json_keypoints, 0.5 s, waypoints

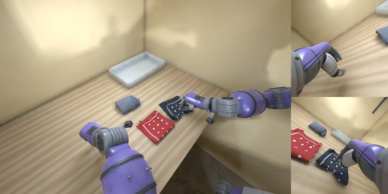R 490 -186 54, 33 -7 -94, 92 -21 34, 0, tips 14 43 124, 22 52 126, 4 50 125, -13 51 121. L 707 201 78, 20 1 -98, -98 -6 -20, 35, tips 15 -22 124, 21 -72 125, 4 -72 125, -12 -72 121. Base. Camera 398 293 596, 40 -56 -72, -81 -59 2
{"right": {"points": [450.3, -177.0, 166.5, 481.2, -183.9, 50.3, 499.5, -188.0, 57.1], "thumb": [14.4, 42.7, 124.3], "index": [22.0, 51.8, 125.8], "middle": [3.7, 49.9, 124.8], "ring": [-12.6, 51.2, 121.2]}, "left": {"points": [683.2, 200.4, 195.2, 680.2, 199.9, 72.2, 733.9, 202.9, 83.1], "thumb": [15.1, -21.9, 124.0], "index": [21.4, -71.6, 125.2], "middle": [4.0, -72.0, 125.1], "ring": [-12.1, -72.4, 121.4]}, "base": [0.0, 0.0, 0.000]}

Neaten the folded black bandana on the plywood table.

{"right": {"points": [464.6, -177.7, 164.8, 453.8, -174.1, 41.0, 515.1, -192.3, 52.1], "thumb": [14.4, 15.3, 124.4], "index": [21.1, 77.1, 125.6], "middle": [4.4, 77.5, 125.5], "ring": [-12.7, 76.9, 121.3]}, "left": {"points": [683.4, 200.4, 195.2, 680.2, 199.8, 72.2, 734.2, 202.8, 83.1], "thumb": [15.2, -21.6, 124.0], "middle": [4.0, -72.3, 125.1]}, "base": [0.0, -0.1, 0.000]}
